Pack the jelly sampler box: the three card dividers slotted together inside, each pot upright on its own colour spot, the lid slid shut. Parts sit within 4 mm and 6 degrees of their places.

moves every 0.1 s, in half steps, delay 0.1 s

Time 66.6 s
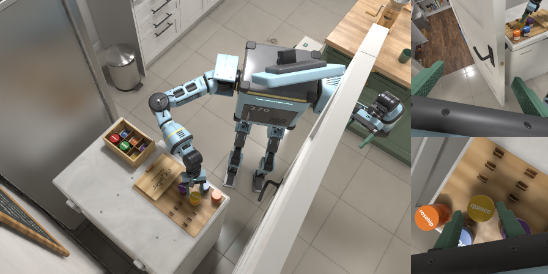C561 R498914397506591459401500486054e455849483 L663830430435550444460539582110e729872473

R499506502
hold
hold
R498514499500498500512
R498528499
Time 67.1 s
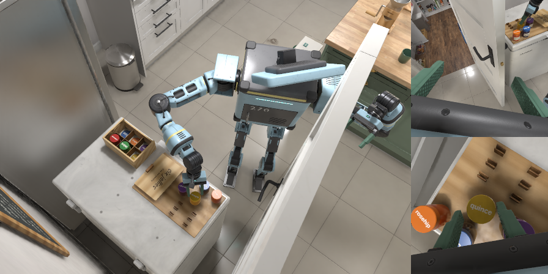C561 R498915397506591459401500486055e456850483 L664829430434550444460540582110e729872473

R498532499
R498524499
R500514500
hold
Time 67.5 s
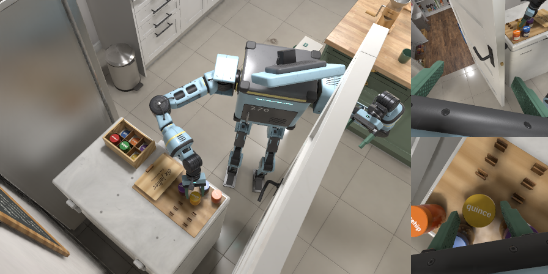C561 R498921397506591459401500486066e456852482 L663830430434550444460539582110e729872473

hold
hold
R500500500500500500460
R500500500500500500460
R500500500500500500460
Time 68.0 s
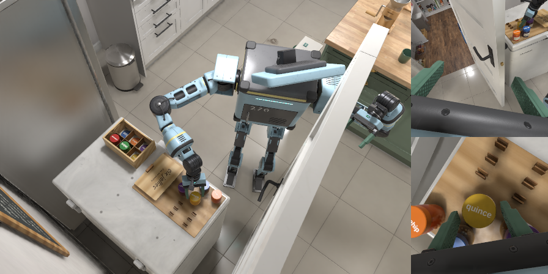C561 R498922397506591459401500486052e456852482 L663830430434550444460540582110e729872473

R500500500500500500490
R500478500500500500490
R500440500500500500490
R500408500
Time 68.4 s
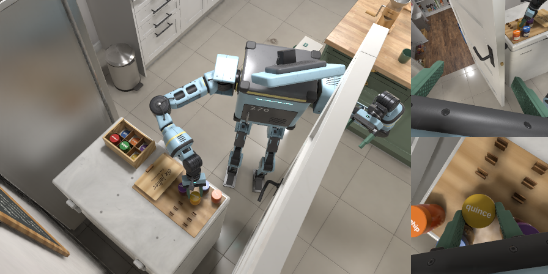C561 R498918397506591459401500486049e455850483 L663830430434550444460539582110e729872473

R500402503e492460509
R487408510
R468416523
R444442540
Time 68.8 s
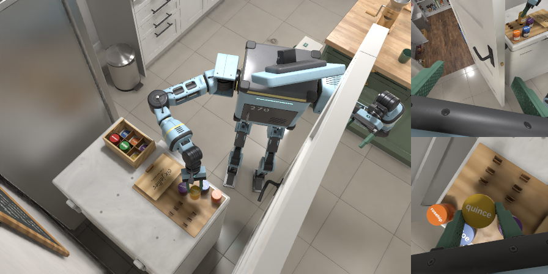C561 R496898398506591459401500486049e453843488 L664830430434550444459539582110e729873473

R426472553
R415492557500502500500
R412502560
R414504561
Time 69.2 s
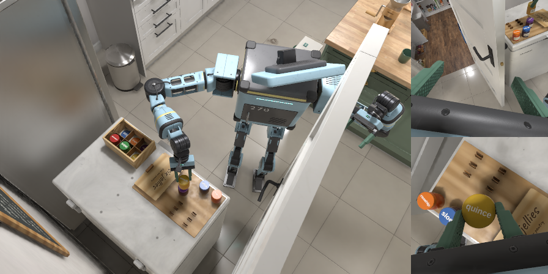C561 R480892410506591459401500486049e448841506 L663830430434550444460539582110e729873473

R414504561
R414504561
R412504560
R414504561
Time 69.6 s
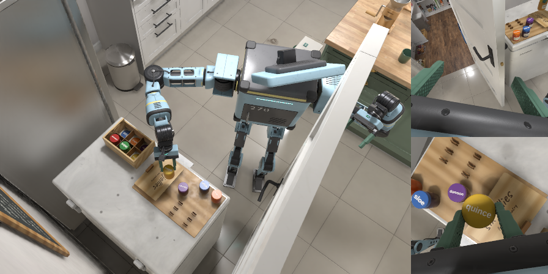C561 R461893424506591459401500486049e448840524 L663829430434550444460540582110e729873473

R414504561502502501500
R414502561e507498558
R415504560e509502549
R415504560
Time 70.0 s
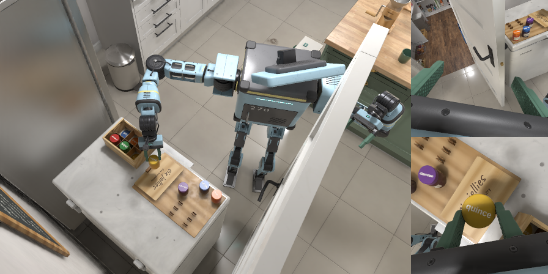C561 R442894437505591459401500487049e450839536 L663830430434550444460539583110e729873473

R414504561
R414504561
R414502561
R434502546500502500500
